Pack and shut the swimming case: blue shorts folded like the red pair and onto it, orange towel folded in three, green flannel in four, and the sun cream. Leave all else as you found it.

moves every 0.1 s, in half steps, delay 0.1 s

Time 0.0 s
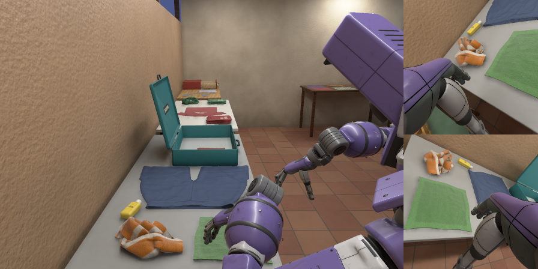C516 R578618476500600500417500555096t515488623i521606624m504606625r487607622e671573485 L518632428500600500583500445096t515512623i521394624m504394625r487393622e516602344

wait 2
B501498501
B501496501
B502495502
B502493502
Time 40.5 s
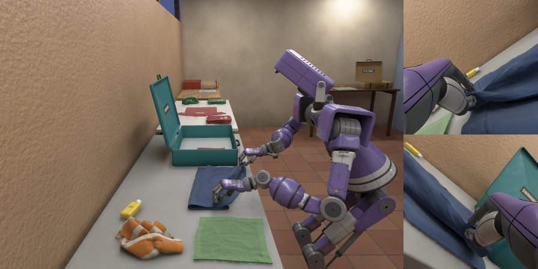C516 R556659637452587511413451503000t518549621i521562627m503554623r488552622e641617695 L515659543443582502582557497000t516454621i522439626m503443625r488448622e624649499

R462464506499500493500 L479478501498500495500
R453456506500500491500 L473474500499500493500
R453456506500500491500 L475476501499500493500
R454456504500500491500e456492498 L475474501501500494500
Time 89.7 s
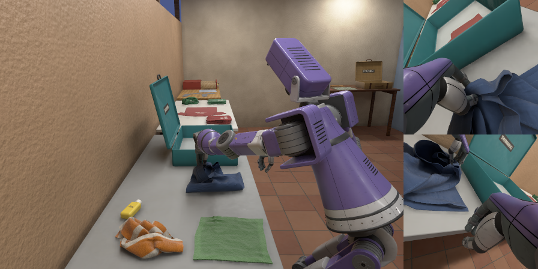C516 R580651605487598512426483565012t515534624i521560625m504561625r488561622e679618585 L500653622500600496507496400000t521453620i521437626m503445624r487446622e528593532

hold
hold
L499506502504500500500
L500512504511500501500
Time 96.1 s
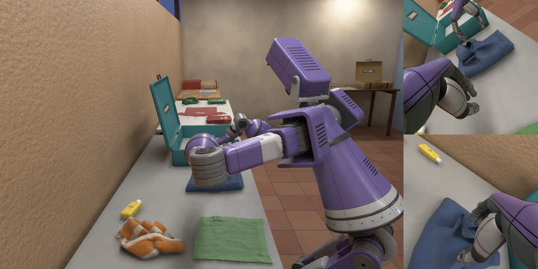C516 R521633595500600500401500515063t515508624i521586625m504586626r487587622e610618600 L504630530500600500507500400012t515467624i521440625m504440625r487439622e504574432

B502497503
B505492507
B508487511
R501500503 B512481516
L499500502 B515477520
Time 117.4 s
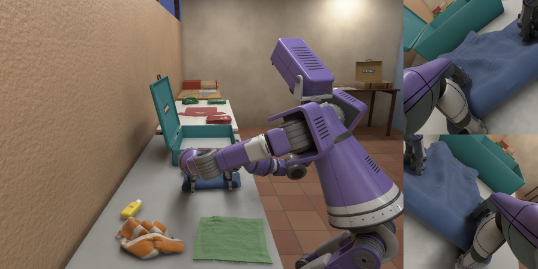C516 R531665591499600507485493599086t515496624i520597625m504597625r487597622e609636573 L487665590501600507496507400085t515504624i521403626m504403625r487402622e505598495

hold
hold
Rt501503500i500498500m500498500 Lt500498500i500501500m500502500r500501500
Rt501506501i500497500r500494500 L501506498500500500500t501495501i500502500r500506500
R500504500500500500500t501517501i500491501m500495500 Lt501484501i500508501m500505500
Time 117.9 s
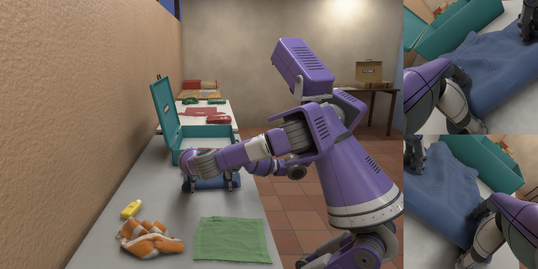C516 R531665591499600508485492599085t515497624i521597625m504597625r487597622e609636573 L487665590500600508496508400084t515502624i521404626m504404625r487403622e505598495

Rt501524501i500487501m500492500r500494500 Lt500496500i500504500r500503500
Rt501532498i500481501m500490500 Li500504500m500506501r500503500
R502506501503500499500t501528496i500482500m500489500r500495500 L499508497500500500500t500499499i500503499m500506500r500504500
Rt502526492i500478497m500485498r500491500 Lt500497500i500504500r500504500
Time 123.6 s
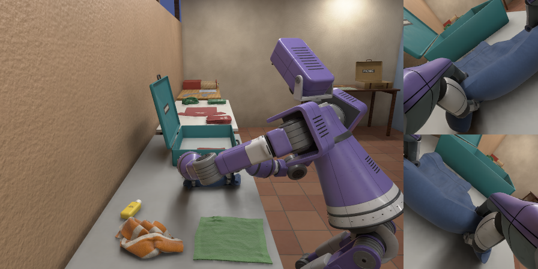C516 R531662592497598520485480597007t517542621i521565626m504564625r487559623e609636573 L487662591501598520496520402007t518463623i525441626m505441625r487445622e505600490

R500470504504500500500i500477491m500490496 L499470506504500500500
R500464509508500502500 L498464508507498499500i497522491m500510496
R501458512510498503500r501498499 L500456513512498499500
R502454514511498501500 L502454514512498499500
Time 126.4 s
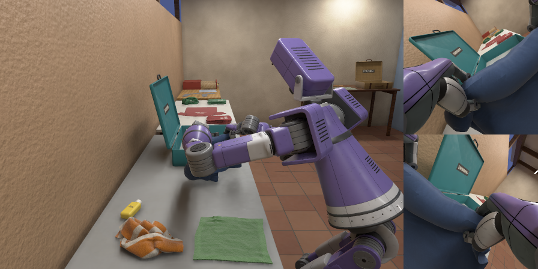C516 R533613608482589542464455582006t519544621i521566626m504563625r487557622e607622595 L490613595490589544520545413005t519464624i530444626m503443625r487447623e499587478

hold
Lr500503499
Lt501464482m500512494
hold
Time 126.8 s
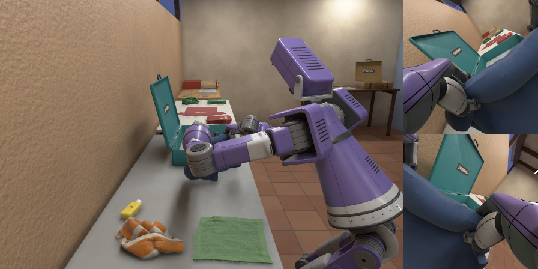C516 R533613608482589542464455582006t519544621i521566626m504563625r487557622e607622595 L490613595490589544520545413006t519464624i530444626m505443626r487448623e499587478

Lr501503499
hold
hold
hold
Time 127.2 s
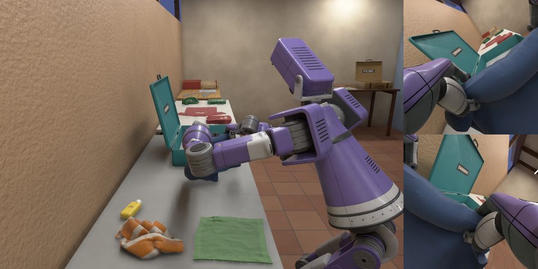C516 R533613608482589542464455582006t519544621i521566626m504563625r487557622e607622595 L490613595490589544520545413005t519464625i530444626m503443626r487448623e499587478

hold
hold
hold
hold
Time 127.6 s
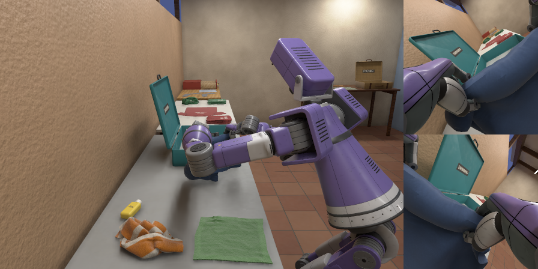C516 R533613608482589542464455582006t519544621i521566626m504563625r487557622e607622595 L490613595490589544520545413005t519464625i530444626m503443626r487448623e499587478

hold
hold
hold
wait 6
R498482504500492500500 L506484492500492500500
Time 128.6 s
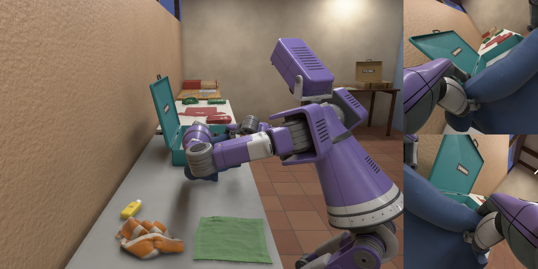C516 R533613608482589542464455582006t519544621i521566626m504563625r487557622e607622595 L490613595490589544520545413005t519464625i530444626m503443626r487448623e499587478

R496466507500482500500 L512468486500484500500
R497462510502480501500 L515460483500480500500
R497462510502480501500 L514460485500480500500
R496460509500480500500 L512460484502480501500
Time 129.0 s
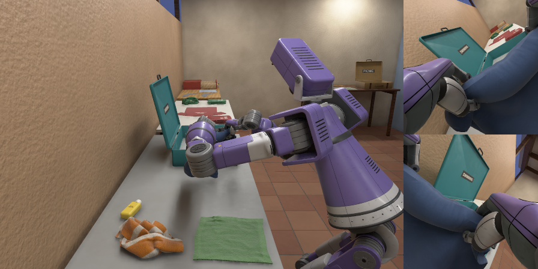C516 R532606609477589539455454577005t520544621i521566626m504563625r487557622e608621598 L492606592485589542530545416005t518464625i530444626m503443626r487448623e499587477

R497462510500478500500 L512460484502480501500
R497462510499478502500 L513462482500478500500
R497460510499480502500i499475490e506478523 L515462483500480500500e496482512
R496462509500480500500 L512462484500480500500
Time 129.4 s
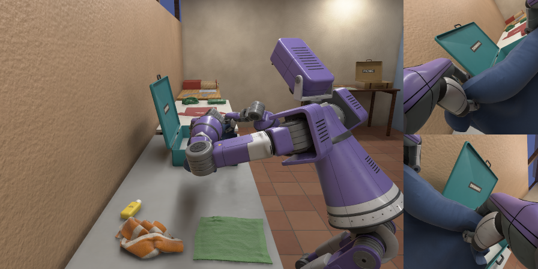C516 R531598611471589534443455569005t520544621i520566626m504562625r487557622e609617602 L495598588478589540543546422005t517464624i530444626m503443626r487448623e499586478

R495462511502480501500 L512460484500480500500
R496462512500480500500 L515462483500480500500
R497462510500480500500 L512462484499480502500
R497460510500480500500 L512460484499480502500
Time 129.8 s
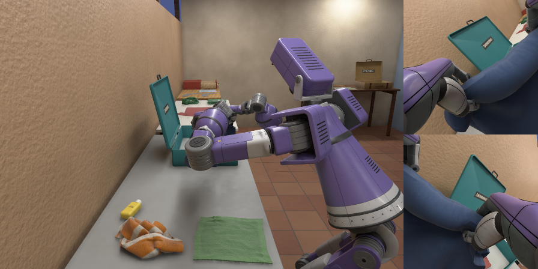C516 R530590613466589530433455559004t520544621i518565626m504562625r487557622e610613606 L497590584473589537554546430005t517464624i530444626m503443626r487448623e498582481

R497464510500480500500t499522489m501490496 L512464484498480499500
R497476505 L508478488
R499492502r500499500 L504492497500496500500
hold
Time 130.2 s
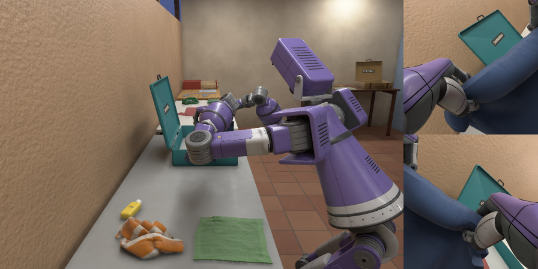C516 R529584614463589526427455551004t521544621i518565626m504561625r487557622e609609609 L499584582469589533562545436005t516464624i530444626m503443626r487447623e498579486

Ri502475491
hold
Rt498523488 B500499500
Ri500474490 B501498501
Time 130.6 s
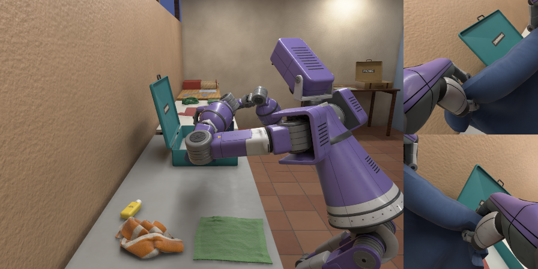C516 R529584614463589526427455552004t522544621i520565626m505561625r487556622e609609609 L499584582469589533562545436005t516464624i530445626m503443626r487447623e498579486

B502496502
B503494504
B503492505
B504490505
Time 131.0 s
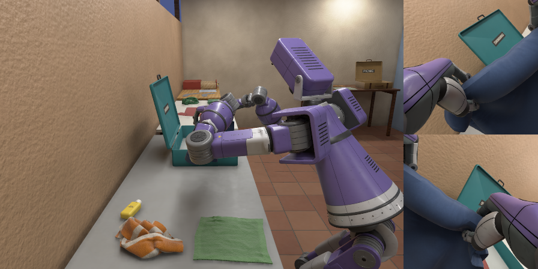C516 R528584616463589526427455551003t521544621i517565626m504560625r487556622e609609610 L499584583469589533562545436005t516464624i530444626m503443626r487447623e499579487

B505488506
Rm500491496r500499500 B506486507
B506485508
B507483509
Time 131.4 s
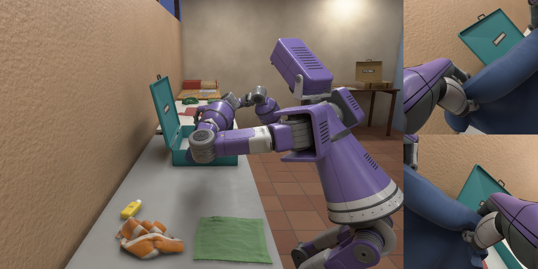C516 R528584619463589525426455550003t521544621i517565626m504560625r487556622e609609615 L499584586468589532563545437005t516464624i530444626m503443626r487447623e501579490

B508481510
B508480511
B509478511
B510476512
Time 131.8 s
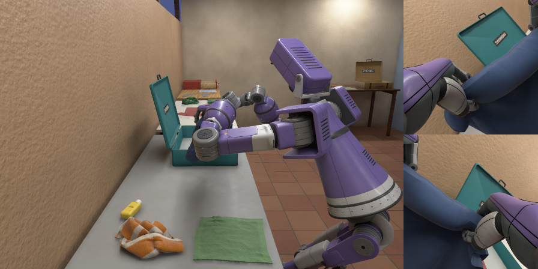C516 R528584624462589524425455548003t521544621i517565626m504560625r487555622e609609623 L500584590467589531565545439005t516464624i530445626m503443626r487447623e504579494

B511475513
B511474515
B511472515
B512470516
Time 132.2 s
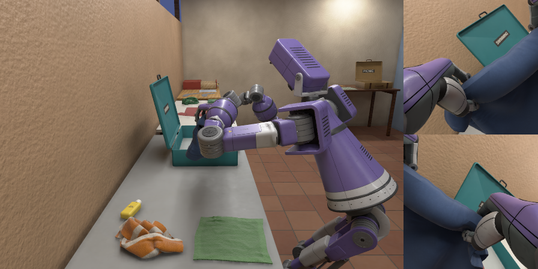C516 R527584631461589523423455545003t521544621i517565626m504560625r487555622e608609633 L500584596466589530568545442005t516464624i530445626m503443626r487447623e508579501

B513469516
B514468517
B514467518
Rm501491496 B514466518
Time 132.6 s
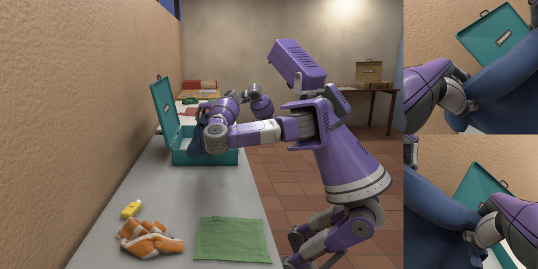C516 R525584641460589520420455540003t521544621i516565626m504560625r487555622e606609646 L500584605464589528571545446005t516464624i530445626m503443626r487447623e513579509

Lr501508496 B515465518
B516464519
B515464519
B515463520
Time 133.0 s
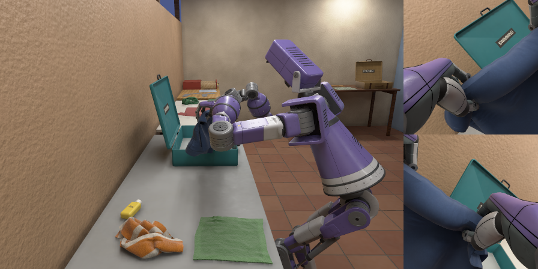C516 R523584652459589518418455536003t522544621i516565626m504560625r487555622e603609661 L500584614463589526574545450005t516464624i530445626m503443626r487449622e518579518

B516461521
B517461520
B517461521
B517460522
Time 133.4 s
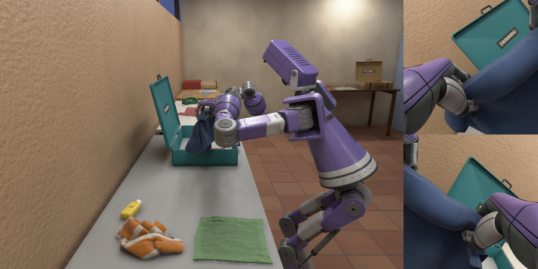C516 R519584662458589516416455531003t522544621i516565626m504559625r487555622e599609676 L499584623461589524577545454005t516464624i530445626m503443626r486449622e523579529

B517459522
B517460521
B518459522
B518459521
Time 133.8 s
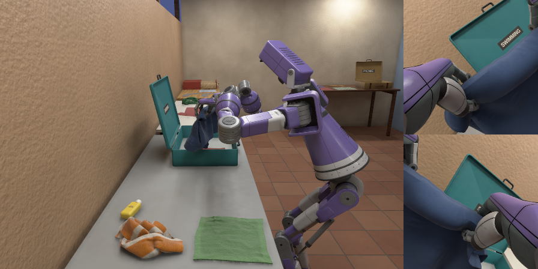C516 R515584673457589513414455525002t522545621i516564626m504559625r487555622e594609692 L498584633460589521579545460005t515464624i530445626m503443626r486449622e528579540

B517459521
B517459522
B517460522
B518459522
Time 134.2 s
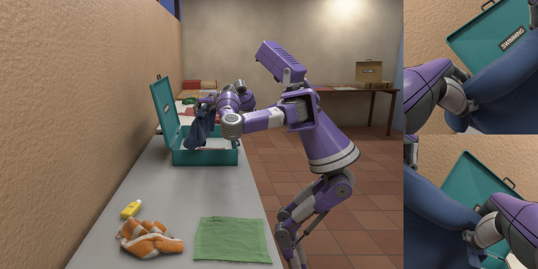C516 R510584684456589510413455519002t523545621i516564626m504559625r487555622e588609708 L495584643458589518582545465005t515464624i530445626m503443626r486449622e531579552

Rt497523488 B518459521
B517460521
B516462521
B516462520
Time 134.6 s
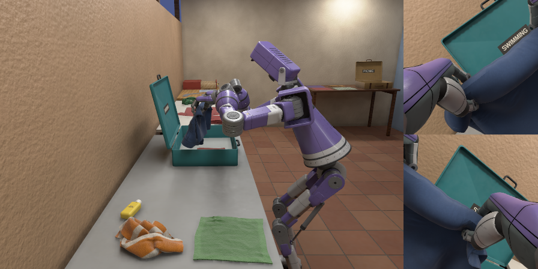C516 R505584694456589507412455515002t523545621i516564626m504559625r487555622e580609724 L492584652458589516584545469005t515464624i530445626m503443626r486449622e534579565

B516462520
B516463520
B515464519
B515464519
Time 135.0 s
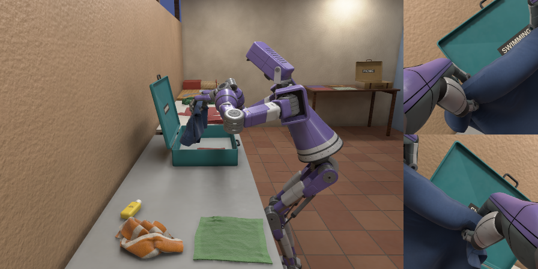C516 R499584704455589504411455509002t523545621i516564626m504559625r487555622e572609738 L489584661457589513586545475005t515464624i530445626m503443626r486449622e536579576

B515465518
B514467517
B513468517
B513470517
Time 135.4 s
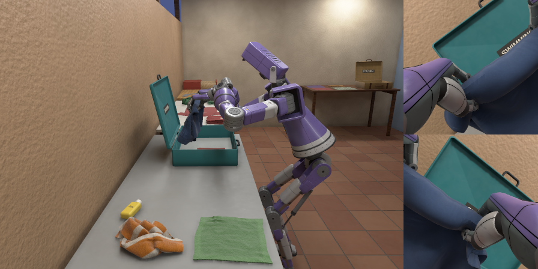C516 R493584712455589502411455504002t523545621i516564626m504559625r487555622e564609751 L486584669456589511587545479005t515464624i530445626m503443626r486449622e537579587

B513470516
B512471515
B511473514
B510475513
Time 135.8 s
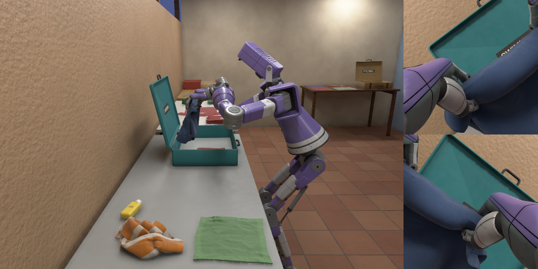C516 R487584720455589500411455499002t523545621i516564626m504559625r487555622e557609761 L482584676455589508588545484005t515464624i530445626m503443626r486449622e538579596

B510476513
B510478512
B509479511
B508481510
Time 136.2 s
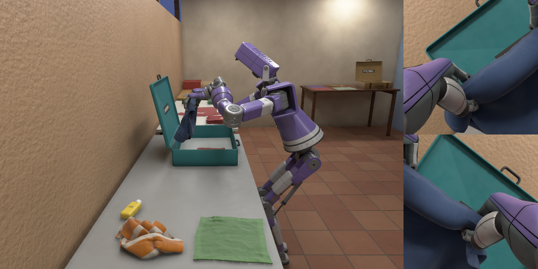C516 R483584725455589498411455496002t524545621i516564626m504559625r487555622e551609769 L479584681455589507588545487005t514464624i530445626m503443626r486449622e538579603

Lt505463482 B507482510
B506484509
B506486507
Rt496523488 Li490520491 B505488506
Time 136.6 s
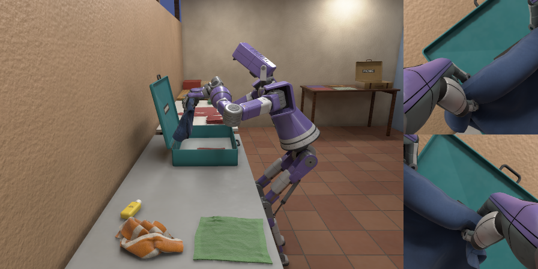C516 R480584728455589497411455494001t524545621i516564626m504559625r487555622e546609775 L477584684455589505589545490005t514464625i530445626m503443626r486449622e538579609

B504490505
Li493522490 B503492504
Li500524489 B503494504
B502496503
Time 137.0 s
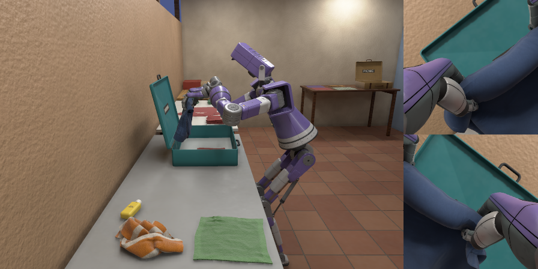C516 R478584730455589496411455492001t524545621i516564626m504559625r487555622e543609778 L476584686455589505589545491005t514463624i517442626m503444625r486449622e538579612

B501497501
hold
hold
hold
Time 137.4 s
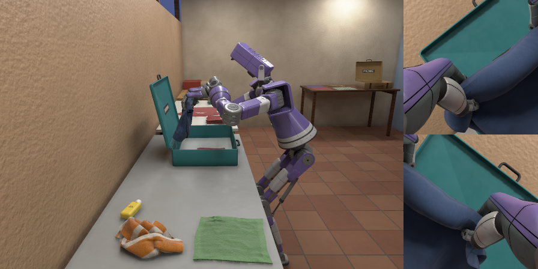C516 R477584731455589496411455492001t524545621i516564626m504559625r487555622e542609779 L476584687455589505589545491005t515463625i522443626m503444625r486449622e538579613

hold
hold
hold
hold
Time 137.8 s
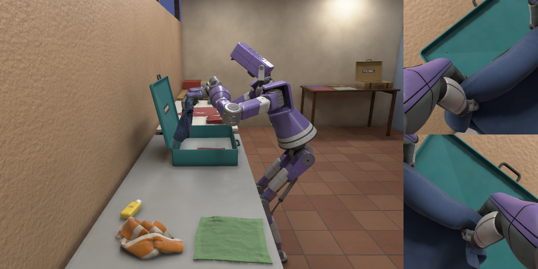C516 R477584731455589496411455492001t524545621i516564626m504559625r487555622e542609779 L476584687455589505589545491005t515463625i522443626m503444625r486449622e538579613

hold
hold
hold
hold
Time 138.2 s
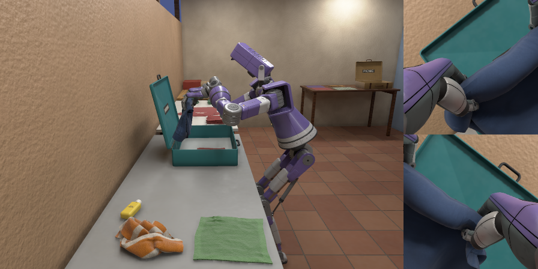C516 R477584731455589496411455492001t524545621i516564626m504559625r487555622e542609779 L476584687455589505589545491005t515463625i522443626m503444625r486449622e538579613

hold
hold
hold
hold
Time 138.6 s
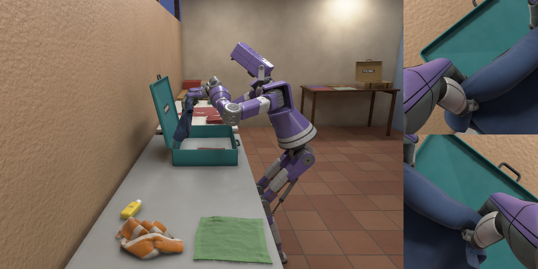C516 R477584731455589496411455492001t524545621i516564626m504559625r487555622e542609779 L476584687455589505589545491005t515463625i522443626m503444625r486449622e538579613

hold
hold
hold
hold
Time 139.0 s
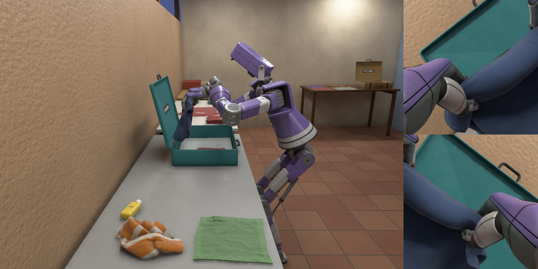C516 R477584731455589496411455492001t524545621i516564626m504559625r487555622e542609779 L476584687455589505589545491005t515463625i522443626m503444625r486449622e538579613

hold
hold
hold
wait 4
R500522500 L500522500
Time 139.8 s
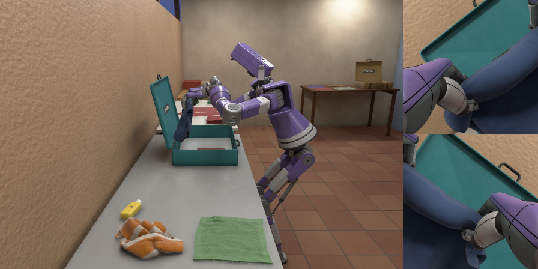C516 R477584731455589496411455492001t524545621i516564626m504559625r487555622e542609779 L476584687455589505589545491005t515463625i522443626m503444625r486449622e538579613

R497544501 L497544501
R495554502501500503500 L495554502499500502500
R494552504 L493552501
R492554503499500502500 L493552501501500503500
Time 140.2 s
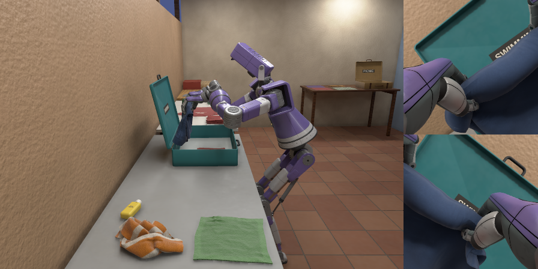C516 R477591731454589496411454492001t524545621i516564626m504559625r487555622e546614780 L475592687455589504589546491005t515463625i522443626m503444625r486449622e539583613

R490552502499500502500 L490550502501500503500
R487548503500500504500 L487548503500500504500e508520497
R485544504500500504500 L486542502500500504500
R481542502500500504500 L482540500502500505500
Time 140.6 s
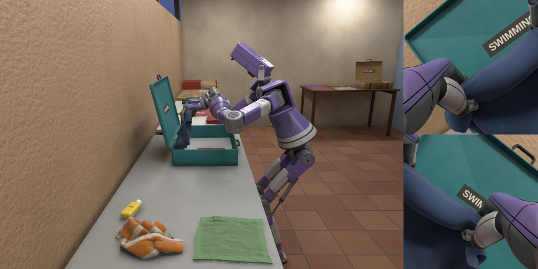C516 R475602731453588496412452492001t524545621i516564626m504559625r487555622e553620782 L473602687453588505588547491005t515463625i522443626m503444625r486449622e541589612

R479540501499500506500 L479540501502500505500
R478538500499500506500 L479538498501500507500
R482540500499500506500 L480538499501500507500
R492538498498500508500 L492538498501500507500
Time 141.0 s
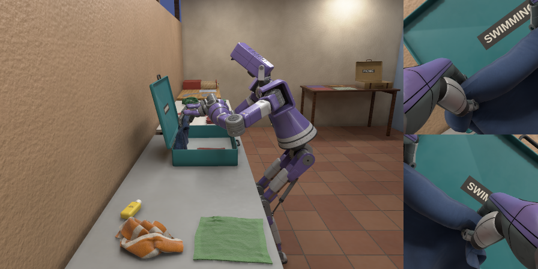C516 R470611732449586496414449492001t524546621i516564626m504559625r487555622e558624783 L468611687450586505586551491005t515463625i522443626m503444625r486449622e542594613

R504538500498500508500 L504538500500500509500
R520530501500500509500e534518512 L519530498502500510500
R530526502500502509500 L530526499502500510500
R536520500498502508500 L536522500500500509500e520516487
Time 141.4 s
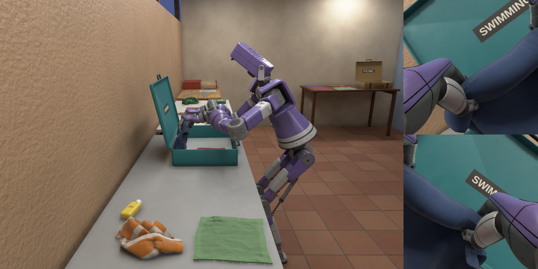C516 R470619731445583495417444492001t524546621i516564626m504559625r487555622e564628784 L468619687445583506583556492005t515463625i522443626m503444625r486449622e545599612

R536518500498500508500 L537520498500500509500e519512489
R536520500498500508500 L537520498501500507500
R533524501499500506500 L536522500502500505500
R533524501500500504500 L534524499500500504500
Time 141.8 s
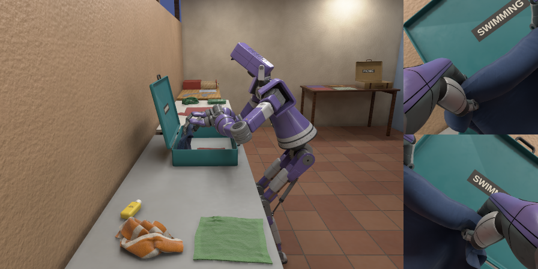C516 R478623731440580495421439493001t524546621i516564626m504559625r487555622e573632786 L476623687440580506579561492005t515463625i522443626m503444625r487449622e550603610

R533526501 L532526498500500504500
R531524500499500502500 L530526499
R531526500 L531526500501498503500
R530526499501500503500 L531524500
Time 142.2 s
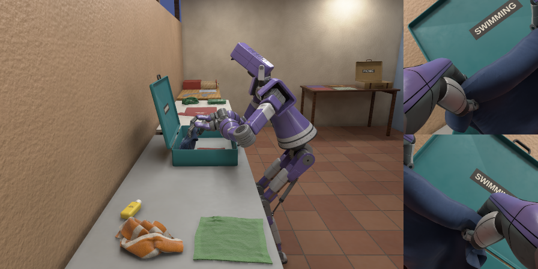C516 R484628731438578494422438493001t524546621i516565626m504559625r487555622e582635787 L482628687438578506577563492005t515463625i522443626m503444625r487449622e554607609

R531528500501500503500 L531526500501500503500e514510494
R531526500 L530528499
R529526501 L530526499500500500500
R527526500500502496500e524502505 L530528499498500495500
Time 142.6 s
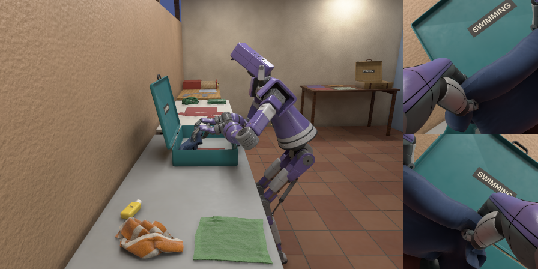C516 R492634731437577494423436493001t524546621i516565626m504559625r487555622e591637787 L489634687436577507576564492005t515463625i522443626m503444625r487449622e557610608

R527526500500502491500 L527526500500500491500
R527528500501500489500 L527528500499500488500
R527528500501500489500 L528528498498500490500
R527528500501500489500 L528528498500500491500
